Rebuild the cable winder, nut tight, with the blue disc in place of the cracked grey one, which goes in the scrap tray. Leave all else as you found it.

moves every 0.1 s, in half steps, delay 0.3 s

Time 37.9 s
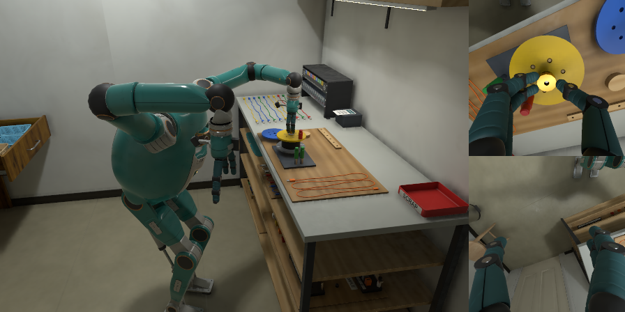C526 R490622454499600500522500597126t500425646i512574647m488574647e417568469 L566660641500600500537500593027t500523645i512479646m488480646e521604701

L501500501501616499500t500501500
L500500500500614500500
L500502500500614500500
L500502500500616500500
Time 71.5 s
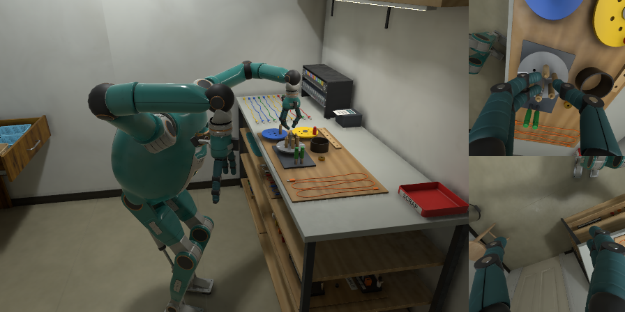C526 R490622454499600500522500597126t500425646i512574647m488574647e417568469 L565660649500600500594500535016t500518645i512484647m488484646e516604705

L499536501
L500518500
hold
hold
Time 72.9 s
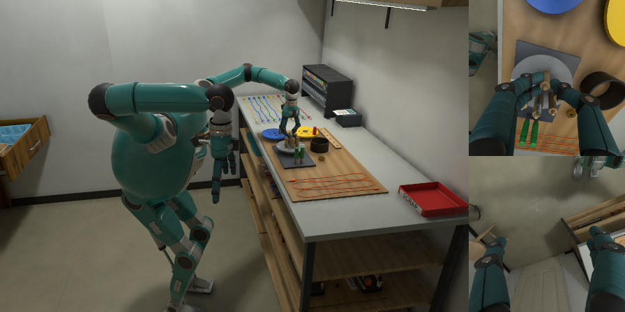C526 R490622454499600500522500597126t500425646i512574647m488574647e417568469 L565671649500600499594500534008t500513646i512488647m488487647e516607706

L500472500500498500500t500489495i500507497m500507497
L500446506500500500500m500507497
L497426518500508500500m500508497
L491438550501524499500
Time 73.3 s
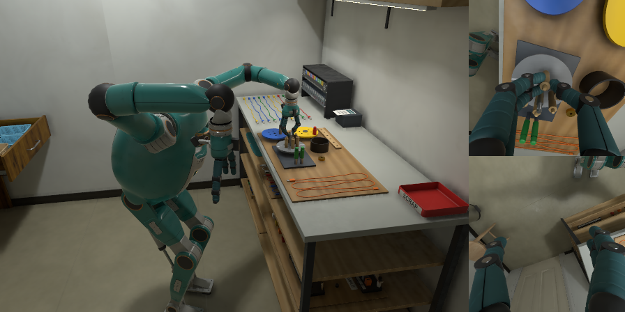C526 R490622454499600500522500597126t500425646i512574647m488574647e417568469 L565669649500600499594500534005t500511645i512490646m488488646e516607706

L485466583501540499500
L481488602501550501500
L481496608501554501500
L482498609501554499500
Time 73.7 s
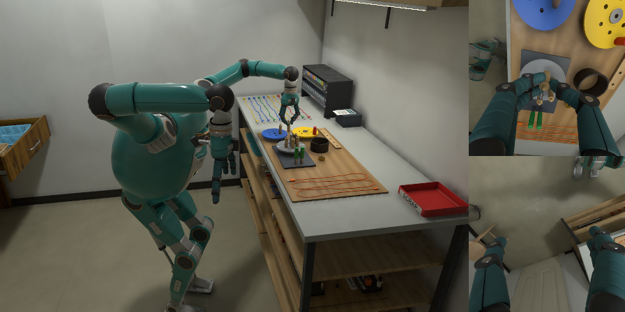C526 R490623454499600500523500597126t500425646i512574647m488574647e417568469 L564656656501600500597499523004t500511645i512490646m488488646e512602708

L482500609501554499500
L483508601501550499500
L485522586503544500500
L491546553501528501500
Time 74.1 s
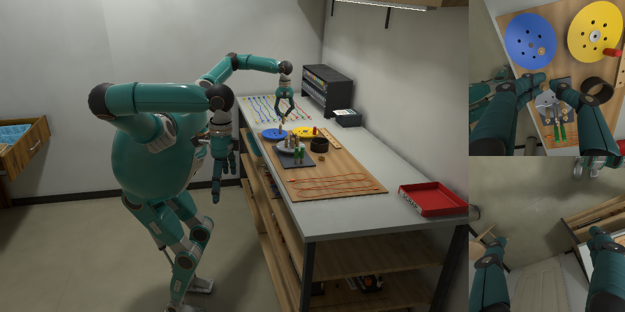C526 R490622454499600500522500597126t500425646i512574647m488574647e417568469 L561655680501600500599499484004t500511645i512490646m488488646e497595716

L497564521500512500500
L501554504
L500532500
L500512500
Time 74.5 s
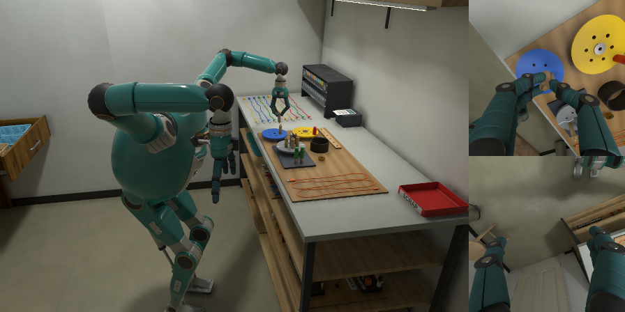C526 R490622454499600500523500597126t500425646i512574647m488574647e417568469 L558662695500600500591500459004t500511645i512491646m488488646e488590718

hold
hold
hold
hold
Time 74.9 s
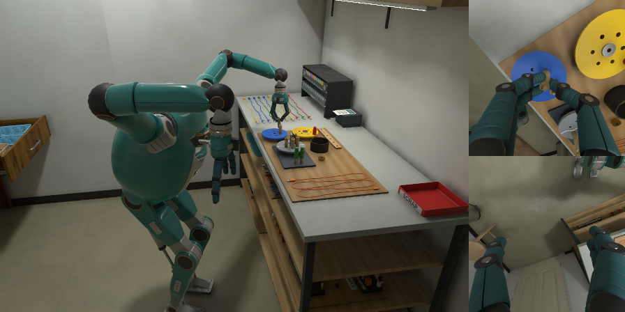C526 R490622454499600500522500597126t500425646i512574647m488574647e417568469 L558669695501600500591500459004t500511645i512491646m488488646e489592719

hold
L500506500501500504500
L501516499499500508500
L503526500499500508500
L501532501
L501524501
L500512500i500505498m500509496
hold
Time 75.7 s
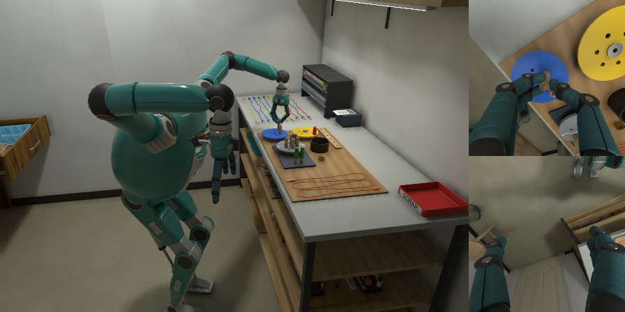C526 R490622454499600500523500597126t500425646i512574647m488574647e417568469 L558672695496600500591504459004t500511645i512491646m488488646e492594718

hold
hold
L500500500500502500500t500496498i500503499m500504498
Lt500499500i500501500m500500501
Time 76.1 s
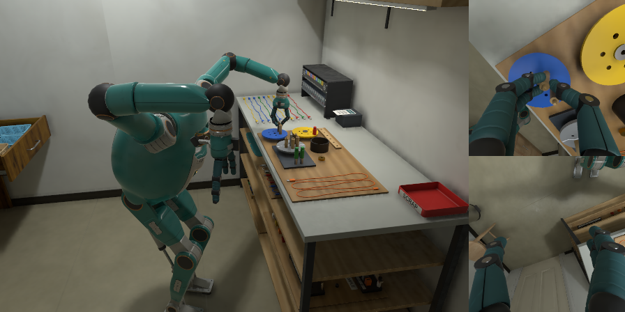C526 R490622454499600500522500597126t500425646i512574647m488574647e417568469 L558675695496600500591504459004t500511645i512490646m488488646e493595718

Lt500502500i500498500m500499500
L501498499t500503500i500497500m500497500
L500490500t500503500i500496500m500497500
L500476500m500497500
L500448494t500502500i500497500
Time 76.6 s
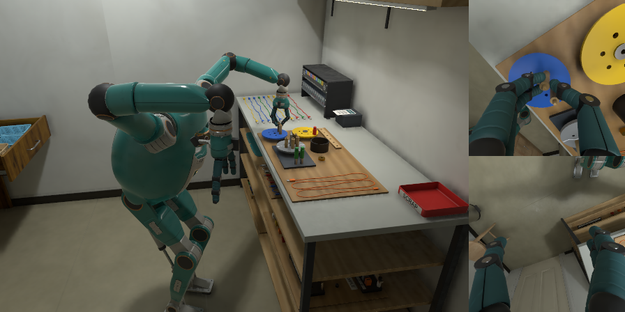C526 R490622454499600500522500597126t500425646i512574647m488574647e417568469 L558675695496600500591504458007t500512645i512490646m488487647e493595718

L504426483t500502500i500497500m500499500
L511430458500504500500t500502500
L520448435499508499500
L525474414499510499500e549520483
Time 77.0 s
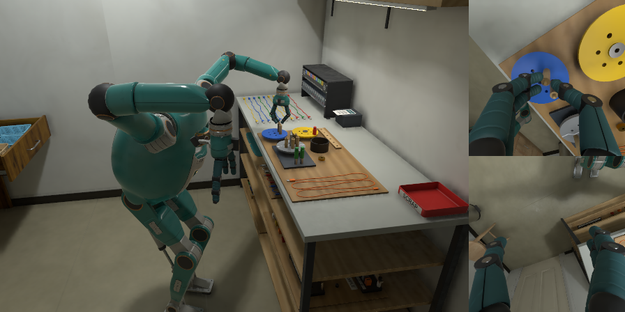C526 R490622454499600500522500597126t500425646i512574647m488574647e417568469 L559669695496600500591504458013t500515645i512486646m488484646e492594718

L530492404499512499500e560524477
L532500400500512497500
L529502400500512497500
L529500400500512497500t500501500
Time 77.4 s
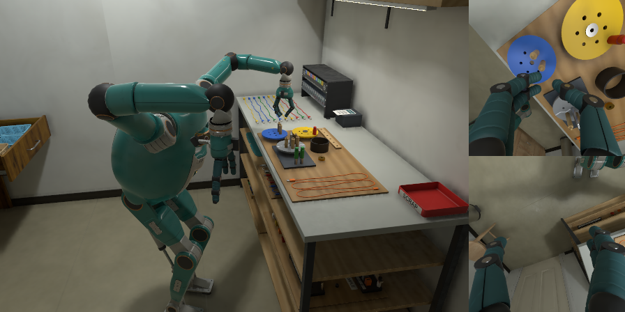C526 R490622454499600500523500597126t500425646i512574647m488574647e417568469 L562658682497600500589503454016t500517645i512484646m488484646e497596716

L529500403499512499500
L527504412499510499500
L521506430500508497500
L512512460500506497500
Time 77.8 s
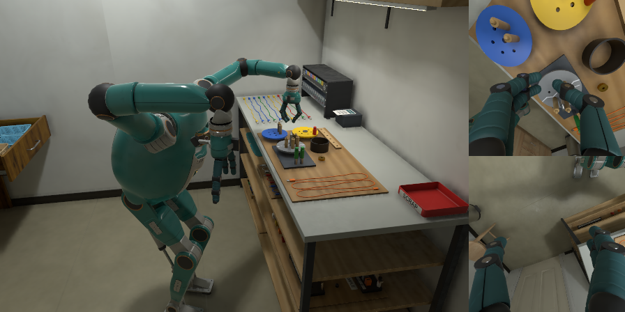C526 R490622454499600500522500597126t500425646i512574647m488574647e418568469 L568658660499600501584501446016t500517645i512484646m488484646e512602708

L505512485
L501510499
hold
hold
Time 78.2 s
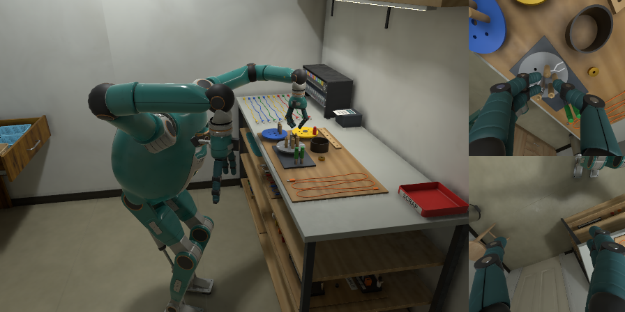C526 R491622454499600500522500597126t500425646i512574647m488574647e417568469 L573659645500600501580500440017t500518645i512484646m488484646e521606700

hold
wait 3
L500514500
L500530500499500501500
L500544500e501506499
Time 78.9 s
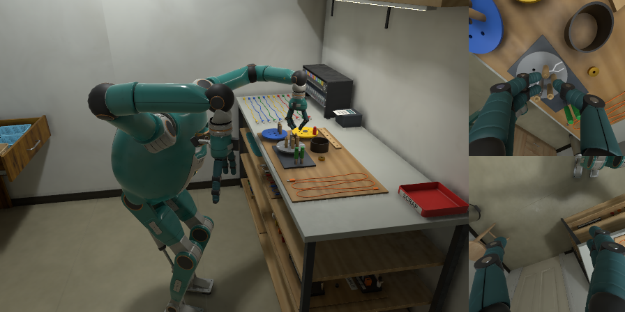C526 R490622454499600500523500597126t500425646i512574647m488574647e417568469 L573660645500600500580500440017t500518645i512484646m488484646e521607700

L500550500e501508499
L500536500e500512503
L500520500e500512503
Le500502500
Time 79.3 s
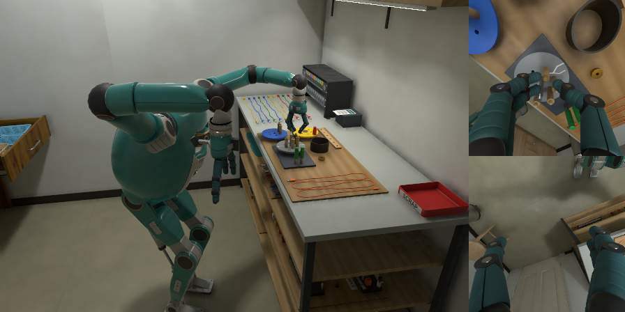C526 R490622454499600500522500597126t500425646i512574647m488574647e417568469 L573666645499600500580500440017t500518645i512484646m488484646e521608700

hold
L499504501
hold
hold
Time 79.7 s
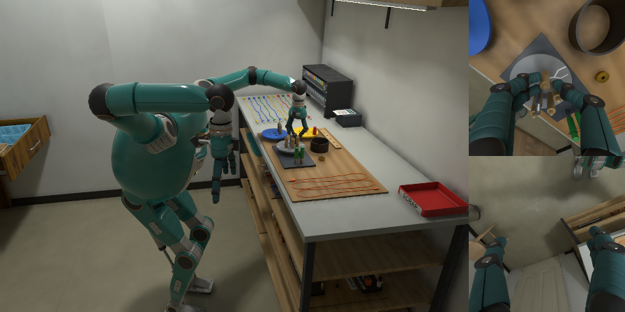C526 R490622454499600500523500597126t500425646i512574647m488574647e417568469 L573670645500600499580500440017t500518645i512484646m488484646e522610700

hold
Lt500496500i500504500m500505500
hold
L501500499500502500500t500496500i500504500m500505500
Lt500496500i500504500m500505500
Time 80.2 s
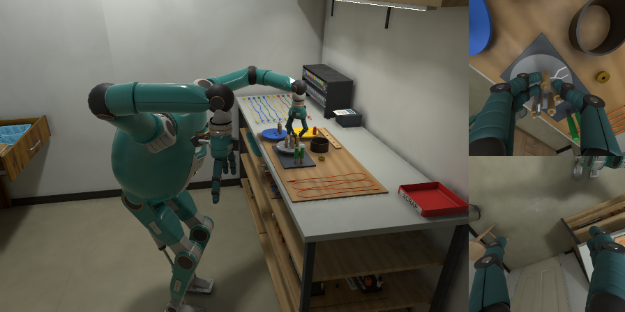C526 R490622454499600500522500597126t500425646i512574647m488574647e417568469 L573671645500600500580500440017t500518645i512484646m488484646e521610700

L500500500t500496500i500504500m500505500
L500498500t500501500i500499500m500501500
L500490500500498500500t500497498i500502499m500503498
L500476500t500492497i500505498m500506497
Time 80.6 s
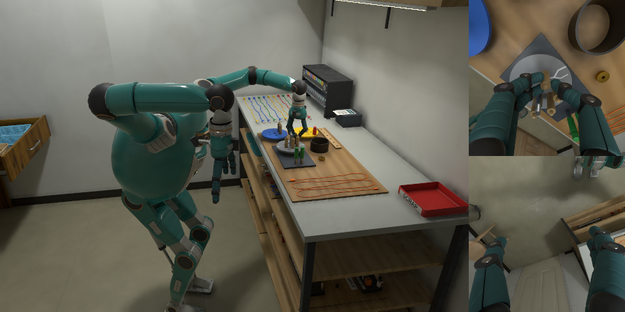C526 R490622454499600500522500597126t500425646i512574647m488574647e417568469 L573671645500600500580500439008t500514645i512488647m488489647e522610700

L497450503t500489496i500508497m500508497
L492428509m500507497
L478436533500504500500i500508497m500508497
L465458557500508500500
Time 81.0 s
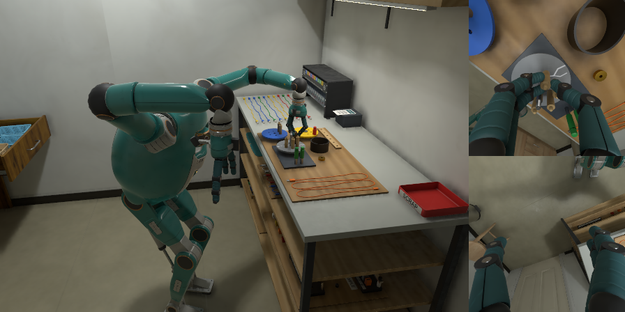C526 R491622454499600500522500597126t500425646i512574647m488574647e417568469 L573667645500600500580500440006t500513645i512489646m488490646e521609700

L453482576501510501500
L448494586501512501500
L446500590500512500500
L445500589500512500500
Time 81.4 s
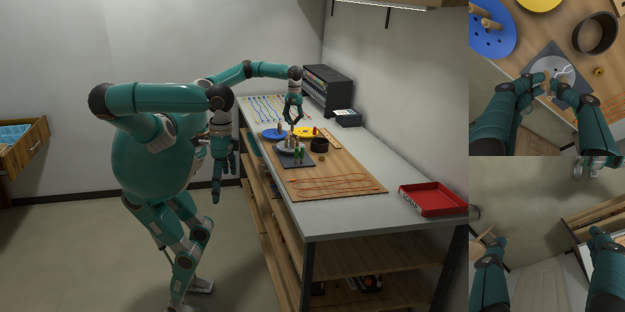C526 R490622454499600500523500597126t500425646i512574647m488574647e417568469 L567655654500600500578500437005t500512645i512489646m488490646e516603705

L445500589500512500500
L445502589500510500500
L448514586500510500500
L454528575501510501500
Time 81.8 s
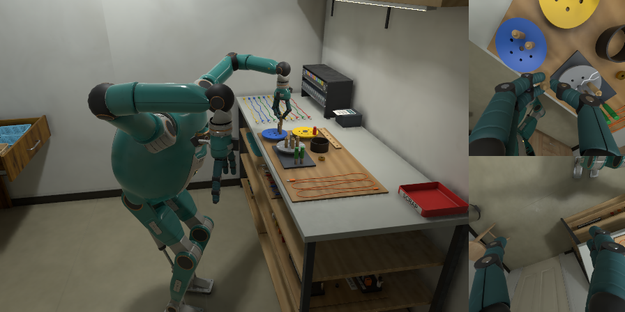C526 R490622454499600500522500597126t500425646i512574647m488574647e417568469 L556655673500600500572500430005t500512645i512489646m488490646e497595716

L470548553501508501500e463486503
L483560529e487502503
L494548511501502499500
L498526504
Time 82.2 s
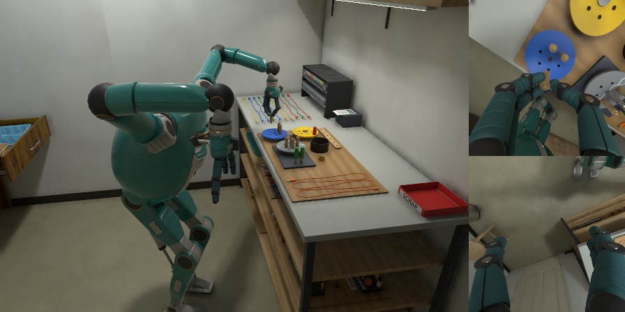C526 R490622454499600500522500597126t500425646i512574647m488574647e417568469 L546660691500600500567500425005t500512645i512489646m488490646e479585719

L500510500
hold
hold
hold
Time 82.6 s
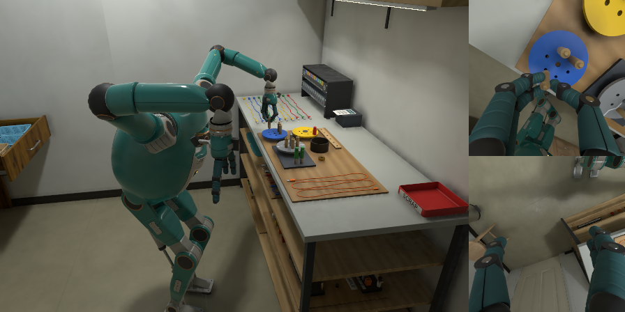C526 R490622454499600500522500597126t500425646i512574647m488574647e417568469 L544668693500600500565500424005t500512645i512489646m488490646e478586719

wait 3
L500510500500500503500
L500520500501500504500
L501528501
L503528500
L501520499
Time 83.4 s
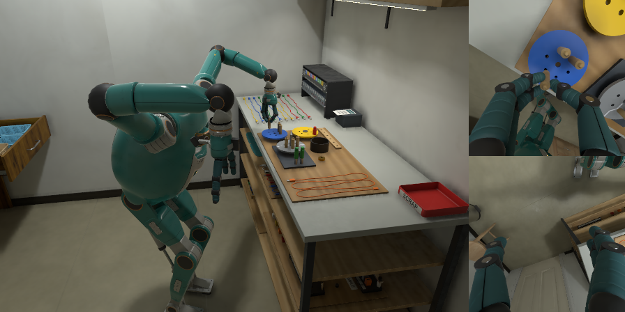C526 R490622454499600500522500597126t500425646i512574647m488574647e417568469 L544668693500600500566500424005t500512645i512489646m488490646e479586719

L500510500
hold
hold
hold
